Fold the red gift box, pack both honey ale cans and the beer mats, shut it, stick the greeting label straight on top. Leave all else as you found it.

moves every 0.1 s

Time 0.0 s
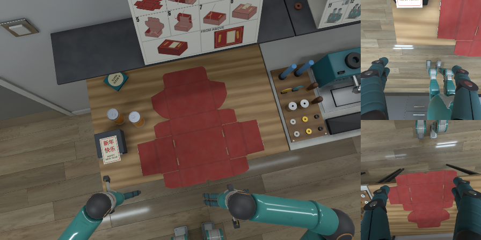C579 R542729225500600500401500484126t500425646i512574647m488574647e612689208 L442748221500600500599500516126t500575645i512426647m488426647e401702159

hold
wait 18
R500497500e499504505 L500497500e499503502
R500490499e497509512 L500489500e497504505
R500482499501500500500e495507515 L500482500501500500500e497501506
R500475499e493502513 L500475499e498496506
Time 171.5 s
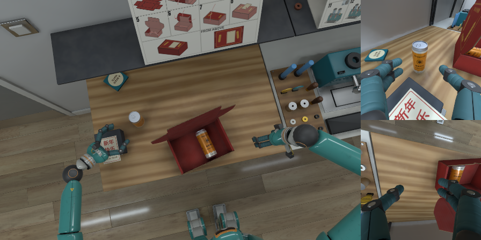C579 R587749280480597510411487457070t500456646i512543647m488543647e659687231 L435762283563537568574500432075t500547645i512454647m488454647e413729170

L499501501500500500500
hold
hold
hold
hold
L510512510t500499500i500501500e505516509
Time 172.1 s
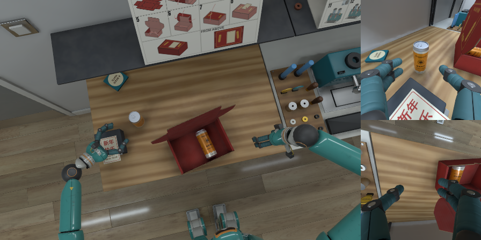C579 R587749280480598510411487457070t500456646i512543647m488543647e659687231 L435762283563537568574500432075t500547645i512454647m488454647e413730170

L519524521t500494500i500504500m500504500e512530518
L521527524t500497500i500503500m500503500e514529522
L519521523t500495500i500504500m500504500
L518518520t500501500i500501500m500501500
L516512518
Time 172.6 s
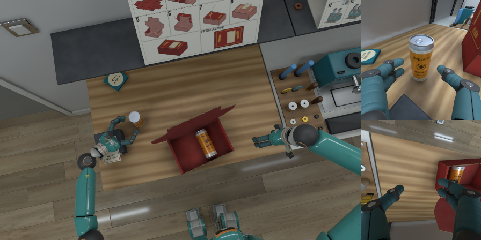C579 R587749280480598510411487457070t500456646i512543647m488543647e659687231 L446774295563537568573499432067t500542645i512458647m488458647e420742181

L515511516
L514509515
L509505509
hold
L500500500
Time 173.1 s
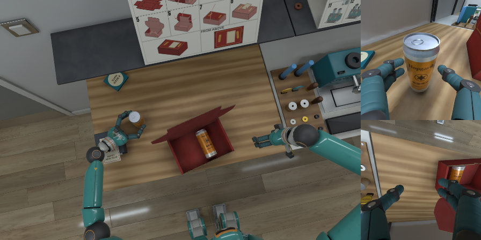C579 R587749280480598510411487457070t500456646i512543647m488543647e659687231 L451778301563538568574500432069t500544645i512458647m488458647e424745187

hold
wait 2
Lt500495500i500505500m500505500
hold
Lt500495500i500505500
Lt500495500i500505500m500505500
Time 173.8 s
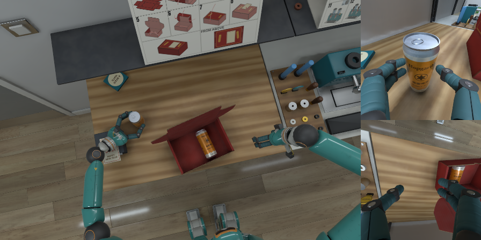C579 R587749280480598510411487457070t500456646i512543647m488543647e659687231 L451778301563538568574500432060t500539645i512462647m488462647e424745187

Lt500495500i500505500m500505500
Lt500495500i500505500m500505500
Lt500495500i500505500m500505500
Lt500495500i500501500m500505500
Lt500495500m500501500
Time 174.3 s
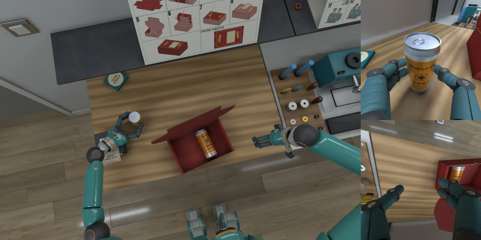C579 R587749280480598510411487457070t500456646i512543647m488543647e659687231 L451778301563538568574500432049t500533646i512466647m488467647e424745187

Lt500497499i500503499m500503499
Lt500492498i500509498m500508498
Lt500487496i500514497m500513497
Lt500485496m500513497
Li500513498m500513498
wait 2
L500483500m500513497
